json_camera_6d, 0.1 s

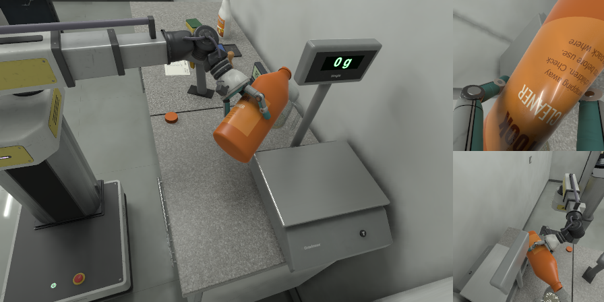R 82 -89 706, 58 80 14, -50 22 84, 83, tips 0 -42 149, 40 35 146, -47 26 147. Camera 660, 12 -63 -77
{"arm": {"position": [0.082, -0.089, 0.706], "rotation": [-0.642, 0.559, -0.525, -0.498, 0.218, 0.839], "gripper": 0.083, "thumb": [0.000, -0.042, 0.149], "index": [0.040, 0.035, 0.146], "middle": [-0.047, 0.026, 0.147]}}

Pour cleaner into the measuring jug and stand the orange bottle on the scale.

{"arm": {"position": [0.072, -0.097, 0.707], "rotation": [-0.649, 0.632, -0.423, -0.426, 0.159, 0.891], "gripper": 0.068, "thumb": [0.000, -0.016, 0.141], "index": [0.031, 0.012, 0.145], "middle": [-0.037, 0.007, 0.145]}}
